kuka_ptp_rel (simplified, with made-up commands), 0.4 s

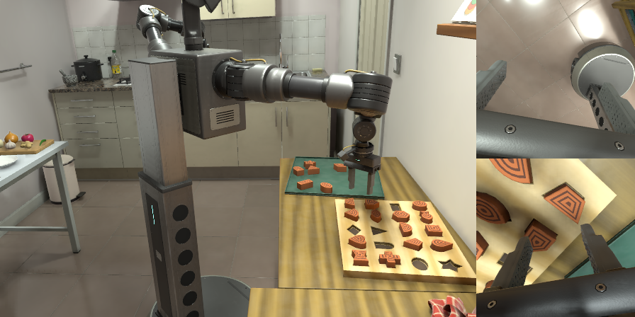R joints 87 73 -107 115 -72 -9 126, 379 -474 867, 0 -1 -100, -9 100 -1, 59. L joints -12 123 7 118 -68 25 129, 371 517 1097, 0 0 -100, 0 -100 0, 110. Torso joints 759. Base. Camera -653 -1256 1433, 53 78 -34, 81 -58 -5

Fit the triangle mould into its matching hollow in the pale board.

R: PTP_REL {A1 0.99, A2 -14.77, A3 -0.88, A4 2.15, A5 -0.68, A6 -0.81, A7 9.67}
L: PTP_REL {A1 0.15, A2 0.06, A3 0.01, A4 0.01, A5 -0.09, A6 0.13, A7 -0.02}
SET_torso({t1 -0.9})
